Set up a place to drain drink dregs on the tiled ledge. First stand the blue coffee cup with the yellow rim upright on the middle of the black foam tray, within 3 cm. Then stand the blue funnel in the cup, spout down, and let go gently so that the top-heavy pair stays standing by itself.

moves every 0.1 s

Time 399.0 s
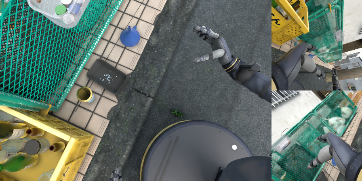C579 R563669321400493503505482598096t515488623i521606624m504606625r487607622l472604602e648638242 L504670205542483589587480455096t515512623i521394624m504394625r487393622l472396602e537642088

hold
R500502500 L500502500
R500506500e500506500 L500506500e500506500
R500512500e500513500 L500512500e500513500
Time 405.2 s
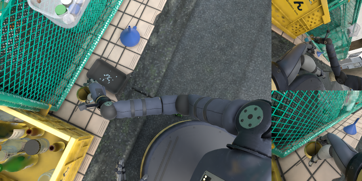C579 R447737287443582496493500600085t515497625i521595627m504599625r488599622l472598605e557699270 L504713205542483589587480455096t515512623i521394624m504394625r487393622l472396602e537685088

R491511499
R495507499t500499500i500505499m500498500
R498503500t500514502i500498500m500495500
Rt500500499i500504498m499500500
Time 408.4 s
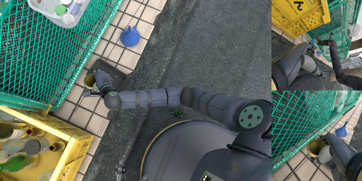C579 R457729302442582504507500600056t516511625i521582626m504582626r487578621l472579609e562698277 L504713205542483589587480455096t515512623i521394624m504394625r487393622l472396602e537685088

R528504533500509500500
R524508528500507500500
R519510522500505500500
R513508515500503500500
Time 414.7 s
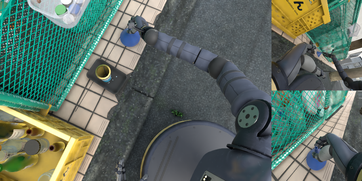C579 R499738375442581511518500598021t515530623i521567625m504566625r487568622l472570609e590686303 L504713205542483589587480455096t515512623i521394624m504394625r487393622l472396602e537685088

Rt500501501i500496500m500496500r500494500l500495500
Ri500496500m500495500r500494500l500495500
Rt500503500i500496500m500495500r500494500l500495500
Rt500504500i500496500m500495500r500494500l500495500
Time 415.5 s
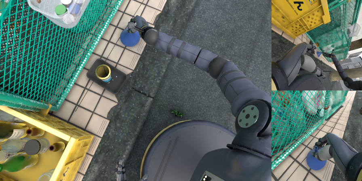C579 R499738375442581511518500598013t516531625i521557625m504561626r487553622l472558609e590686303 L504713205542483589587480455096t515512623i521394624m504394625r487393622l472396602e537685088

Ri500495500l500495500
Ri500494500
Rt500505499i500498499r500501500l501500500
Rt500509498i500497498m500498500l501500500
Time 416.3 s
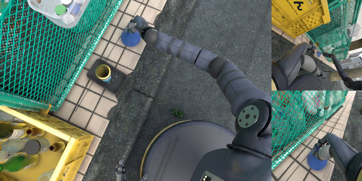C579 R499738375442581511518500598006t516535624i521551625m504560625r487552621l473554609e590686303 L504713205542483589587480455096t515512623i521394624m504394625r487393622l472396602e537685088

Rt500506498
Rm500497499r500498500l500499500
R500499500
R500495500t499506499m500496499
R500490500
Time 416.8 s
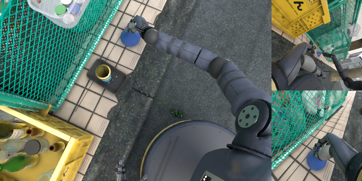C579 R499737375442581511518500598004t516536624i521551624m504560625r487551622l473553609e591685304 L504713205542483589587480455096t515512623i521394624m504394625r487393622l472396602e537685088

R500481500498499502500t499507498i500498499
R501475499496499504500t499505499i500498500m500495498
R502473496493500506500t499502499i500499500l500499500
R503476493490500509500t500502499m500498499
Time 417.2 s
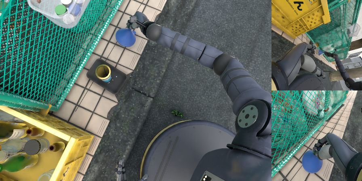C579 R499727374438578506517506598000t515538623i521550625m504557624r488550621l473553609e595683306 L504713205542483589587480455096t515512623i521394624m504394625r487393622l472396602e537685088

R503477492487499511500r500499500 L500499501
R503478491486498512500l500501500 L499498504499499501500t500496501i500504501m500504500r500504500l500503502
R503478491486498513500t500503500i500499500l500499500e518488507 L497495511498498504500t500489501i500512501m500512500r500512500l500509505
R503479491485499513500e517488506 L494491518497497507500i500512501m500512500r500512500
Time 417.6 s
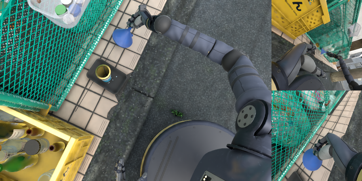C579 R500717369425566490513528595000t516538623i521550625m504557624r487550622l473552609e602678309 L503712207541485590588482457093t515508624i521400626m504398625r487398622l472399604e537685089

R503479491485499512500t500504499i500498499m500499500l500499500 L493487525496496509500t500487500i500512500m500512500r500512500l501509504
R503480490486499512500 L492486528495495510500t500488500i500511500m500512500r500512500l501510503
R502481489486499513500 L491485530495495510500t500487500i500511500m500512500r500512500l501509502
R501484487485499513500t500504499i499498500 L491485531495495510500t500488500i500511500m500512500r500512500l500508501
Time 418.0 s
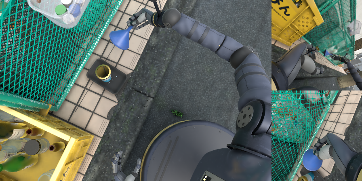C579 R501708364415547478504550587000t516539623i521550624m504557624r487550622l473551609e608675309 L500707219536496593593492464062t515492624i521415626m504414625r488414622l473412609e536691095

R498489483485499512500i499497500 L491485531495495511500t500493500i500502500m500501500r500505500l500505500
R495494480486499512500 L492485530495495511500t501479497i500509499m500504499r500504500l500506500
R493497477486499513500t500505499m500498500l500499500 L492485530495495510500t500501500i500501500m500501500r500502500
R493498475486498513500i500496499r500499499 L492485531495494510500t501486498i500511499m500508499
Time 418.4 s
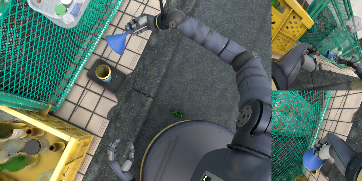C579 R498704356408525469492567574000t516539624i521550625m504556625r487550622l472551609e611679306 L496701232529508595595505471039t516476623i521424625m504420625r488421622l473419609e533697105

R493499475486498513500t500506498 L492485531495494511500t499508501i500499500m500502500
R493499475485499513500t500507498i500495498m500498499l500499500 L492485530495495511500m500501500
R492499475485499512500m500497499l500499500 L492485530495495510500e485510531
R491499475486499512500 L491485531495495510500
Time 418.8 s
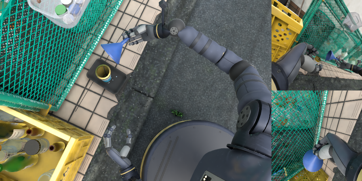C579 R495702345407499464477578558000t515539624i521549625m504556625r487550621l472550609e610686298 L492695246519519596596518478045t515483624i521423625m504423625r488422622l473420609e528702118

R492499474486499513500t501508497l500499500 L491485531495495511500
R492499474486499513500 L492486531495495511500
R492499474486499512500 L493485531495495510500
R491499474485499512500t500507498 L492485531495495510500
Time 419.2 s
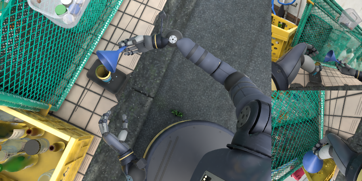C579 R492701334409475466462583540000t516540623i521549625m503555625r487550621l472549609e608694289 L488689259508529595593532483046t515484624i521423625m504423625r488422622l473420609e523705134

R491499474485499513500t500506498 L492485530495495510500
R491499474486499513500 L492486530495495510500e493500536
R492499474486499513500 L494488527496495509500e494498532
R492498474486499513500 L495491521497496508500
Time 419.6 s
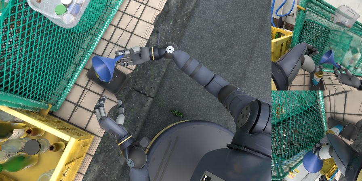C579 R488699323417451473445581522000t515540624i521549625m503555625r487550621l472549609e603701277 L484684272496535593589544487046t515484624i521423625m504423625r488422622l473420609e520705149

R491498474487499512500 L497494512498498505500
R492499476488498511500 L498497506499499502500
R494499482490499508500
R496499488494499505500r500500501
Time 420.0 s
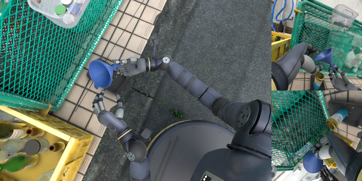C579 R485698313426435482433574507000t515540624i521549625m503555625r487550621l472549609e597705265 L483682276493537593587548488046t515484624i521423625m504423625r488422622l473420609e520704154

R498499494497499503500
hold
Rr500498499
hold
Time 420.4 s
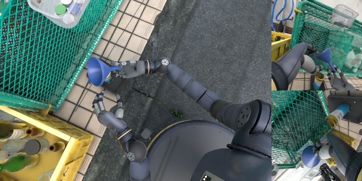C579 R485698312428432484431572504000t515540623i521549625m504553624r487550622l472549609e596705264 L483682276493537593587548488046t515484624i521423625m504423625r488422622l473420609e520704153

Rt501504499i499498499m500501500r500500499l500504500 L500499500t500496500i500504500m500504500r500504500l500504500
Rt501505499i499497499m500500501 L498498502498501499500t500495500r500505500l500505500
Rt501507498i499496498m501500500 L497496504496503499500i500504500m500504500r500505500l500505500
Rt501508498i500495498 L497496503496503499500t501498500i500501500m500500501r500503500
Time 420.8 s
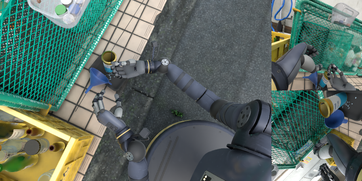C579 R485698312428432483431572504000t515541623i521550625m504553625r487550621l472552609e596705264 L482681276495540592587547485038t515480624i521427625m504427625r488426622l473425609e516703154

Rt501509497i500494497m500499499 Lt501494499i500503500m500501500r500502500
Rm500499500r501500500 L500500500500500500500t500501500i500499500m500499500
Rt501507498i499494498 Lt500496500i500502500m500502500
Rt501500500i499497500m500501501 Lt500501500i500499500m500501500
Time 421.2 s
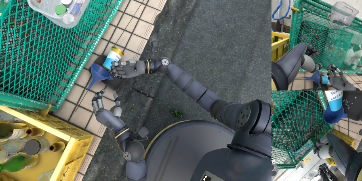C579 R485698312428432483431572504000t514542623i521551625m504553624r488550621l472553609e596705264 L482681277496541591587546483036t515478624i521428625m504427625r488428622l473426609e514703154

Rr500501500 Lt500495500i500503500m500502500
Ri500497499 Lt500501500i500501500
hold
Rt501503499 Li500499500
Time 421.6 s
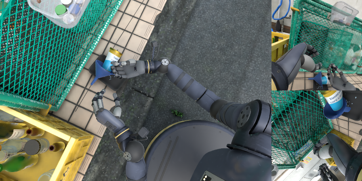C579 R485698312428432483431572504000t515540624i521550626m504554625r488551621l472553609e596705264 L482681277496541591587546483032t515476624i521430625m504428625r488428622l473426609e514703154

Rr500501500
hold
R500500500501500499500t501500500i499500500m500502500r500503501l500502500
R500501501502500498500t500494501i500508501m500507501r499509501l500507500
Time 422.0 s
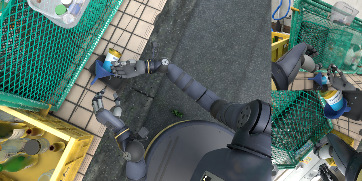C579 R485698312428433483431573505000t515540624i521551626m504554625r488552621l472553609e596705264 L482681277496541591587546483034t515477624i521429625m504428625r488428622l473426609e514703154

R499502503504499495500t500487501i500510500m500513501r499515501l499513500
R499502504506498492500t500486500i500516500m500513500r500511499l500512500
R499503505509497489500t500490500i500512499r500509500l500508500
R499504506510497487500l501507500
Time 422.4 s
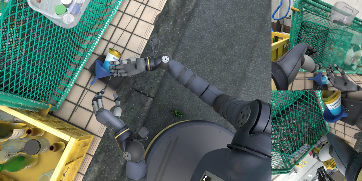C579 R484699313422443475439579510024t515527624i521565626m504568625r487566621l472566609e600703271 L482681277496541591587546483034t515477624i521429625m504428625r488428622l473426609e514703154

R498504507511497486500m500501500
R498504506512497486500
R497504506512497486500
R497504506511497486500
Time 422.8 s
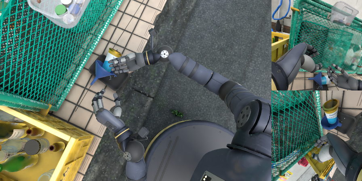C579 R483702315413466464456587522028t515525624i521568625m504569625r487568622l473571609e604697284 L482681277496541591587546483034t515477624i521429625m504428625r488428622l473426609e514703154

R497503507511497486500
R498504506511497486500
R498504506512497486500
R497504506512497486500
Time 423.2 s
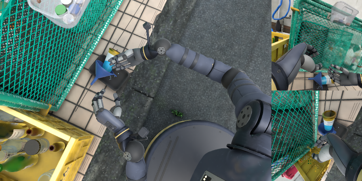C579 R482705318411491456474590535028t515525624i521568625m504569625r487568622l473571609e604690295 L482681277496541591587546483034t515477624i521429625m504428625r488428622l473426609e514703154

R496504506511497485500
R496504506511498485500
R496504505512497486500
R496506504512497486500
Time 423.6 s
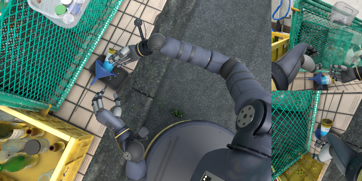C579 R480708320413518453491586550028t515525624i521568625m504569625r487568622l473571609e600685303 L482681277496541591587546483034t515477624i521429625m504428625r488428622l473426609e514703154

R494509504511497486500
R493511503511497486500
R492512502512497486500
R492513502512497486500
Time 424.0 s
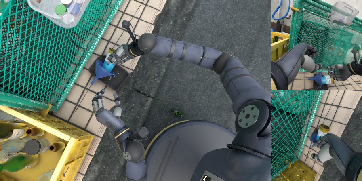C579 R478713322422543455506577564028t515525624i521568625m504569625r487568622l473571609e592682307 L482681277496541591587546483034t515477624i521429625m504428625r488428622l473426609e514703154

R491514501511497486500
R491515501511497486500
R491515501512497486500
R491515501512498486500
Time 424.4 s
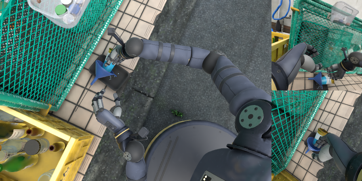C579 R475721323435566461517562577028t515525624i521568625m504569625r487568622l473571609e581681308 L482681277496541591587546483034t515477624i521429625m504428625r488428622l473426609e514703154

R492513500510498487500
R493511500509498488500
R494508501507498491500
R496506500505499494500
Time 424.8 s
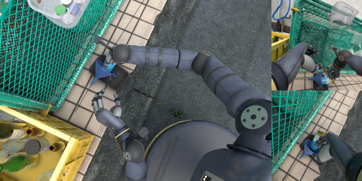C579 R472726323449580469524548585028t515525624i521568625m504569625r487568622l473571609e571680307 L482681277496541591587546483034t515477624i521429625m504428625r488428622l473426609e514703154

R498503500
R499501499501500499500
hold
hold
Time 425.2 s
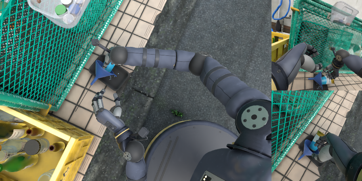C579 R471727323452583471525545586028t515525624i521568625m504569625r487568622l473571609e569680306 L482681277496541591587546483034t515477624i521429625m504428625r488428622l473426609e514703154

R498503499500499500500
R496506498
R494510496
R492513495500499500500
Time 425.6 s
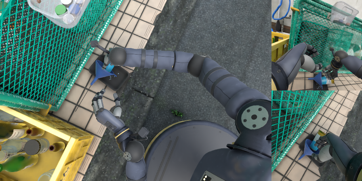C579 R470730322452583471524545586028t515525624i521568625m504569625r487568622l473571609e567681305 L482681277496541591587546483034t515477624i521429625m504428625r488428622l473426609e514703154

R490515494
R490515495t500504500i500497500m500496500r500497500l500496500
R492513495t500505499i500499500m500499500e491501495
R493512495t501510498i500497499m500498499e493500496
